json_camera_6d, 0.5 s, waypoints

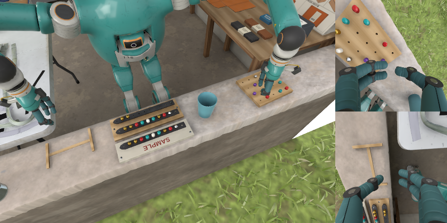R -432 19 693, 6 56 83, -35 -76 54, 33, tips 0 -25 145, 12 24 146, -12 24 147. L 386 -91 766, 5 56 83, -29 80 -53, 14, tips 0 16 129, 12 -15 130, -12 -15 130. Base. Camera 679, -5 -57 -82
{"right": {"position": [-0.432, 0.019, 0.693], "rotation": [-0.934, 0.325, -0.151, -0.353, -0.762, 0.543], "gripper": 0.033, "thumb": [0.000, -0.025, 0.145], "index": [0.012, 0.024, 0.146], "middle": [-0.012, 0.024, 0.147]}, "left": {"position": [0.386, -0.091, 0.766], "rotation": [0.957, 0.213, -0.197, -0.286, 0.801, -0.526], "gripper": 0.014, "thumb": [0.000, 0.016, 0.129], "index": [0.012, -0.015, 0.130], "middle": [-0.012, -0.015, 0.130]}, "base": [0.000, 0.000, 0.000]}

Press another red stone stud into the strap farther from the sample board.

{"right": {"position": [-0.433, 0.018, 0.693], "rotation": [-0.934, 0.325, -0.151, -0.353, -0.762, 0.543], "gripper": 0.033, "thumb": [0.000, -0.026, 0.145], "index": [0.012, 0.024, 0.146], "middle": [-0.012, 0.024, 0.147]}, "left": {"position": [0.432, -0.081, 0.791], "rotation": [0.957, 0.209, -0.202, -0.286, 0.801, -0.526], "gripper": 0.014, "thumb": [0.000, 0.016, 0.129], "index": [0.012, -0.015, 0.131], "middle": [-0.012, -0.015, 0.130]}, "base": [0.000, 0.000, 0.000]}
